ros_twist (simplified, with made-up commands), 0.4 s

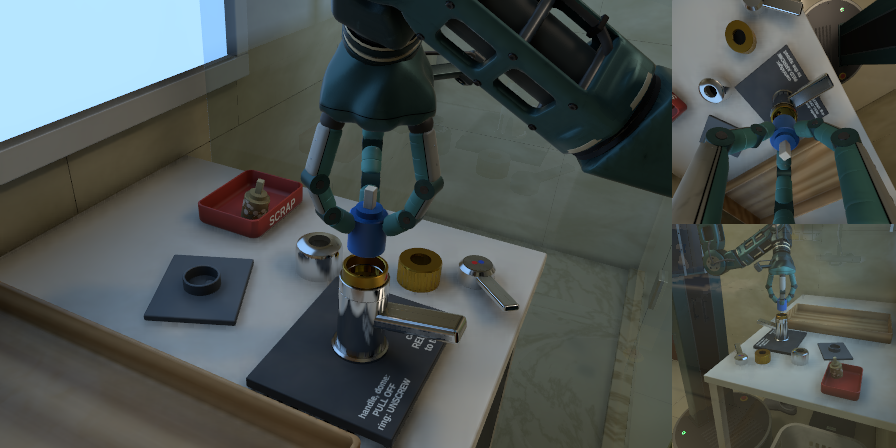R 338 118 169, 0 0 -100, -75 66 0, 28, tips 0 -21 151, 19 11 152, -20 12 151. Base. Camera -2 442 434, 66 -55 -51, -63 -78 4

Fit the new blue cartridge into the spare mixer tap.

twist: {linear: {x: -0.001, y: -0.001, z: -0.013}, angular: {x: 0.00, y: 0.00, z: 0.00}}
gripper: {position: 0.013}
thumb: {thumb_x: 0.000, thumb_y: -0.003, thumb_z: 0.001}
index: {index_x: 0.001, index_y: 0.001, index_z: 0.003}
middle: {middle_x: -0.003, middle_y: 0.003, middle_z: 0.003}
cmd_vel: {linear: {x: 0.000, y: 0.000}, angular: {z: 0.000}}
